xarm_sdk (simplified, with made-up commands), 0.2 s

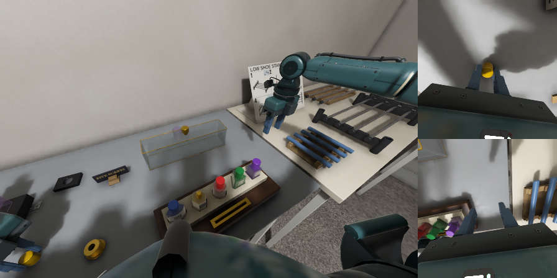R 478 -320 153, -1 0 -100, 34 -94 0, 50. L 256 405 27, 0 -1 -100, 94 -33 0, 25. Base. Camera 112 -15 460, 74 -14 -66, -18 -98 0
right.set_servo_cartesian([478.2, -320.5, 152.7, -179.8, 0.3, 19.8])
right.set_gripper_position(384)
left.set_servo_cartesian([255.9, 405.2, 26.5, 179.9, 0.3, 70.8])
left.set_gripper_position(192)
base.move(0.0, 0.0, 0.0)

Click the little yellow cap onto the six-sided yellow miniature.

right.set_servo_cartesian([478.2, -320.5, 152.7, -179.8, 0.4, 19.8])
left.set_servo_cartesian([256.7, 404.0, 34.5, 179.8, 0.3, 70.8])
left.set_gripper_position(0)
base.move(-0.1, 0.1, 0.0)
